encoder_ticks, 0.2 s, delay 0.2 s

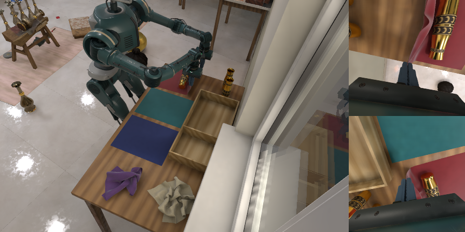R joints 79 11 -85 76 76 -90 -20, 504 -6 95, 4 -1 -100, -100 8 -4, 2. L joints 58 31 -52 86 59 -105 126, 524 196 95, 3 0 -100, -100 9 -3, 2. Torso joints 368. Base. Camera 694 -1137 1102, -15 63 -76, 95 31 6
2944,2169,1085,2915,2916,1020,1818,2,2708,2403,1458,3029,2724,855,3486,2,368,0,0,2048

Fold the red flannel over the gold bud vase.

2965,2199,1093,3036,2909,995,1903,4,2737,2480,1415,3159,2785,870,3568,4,369,0,0,2048
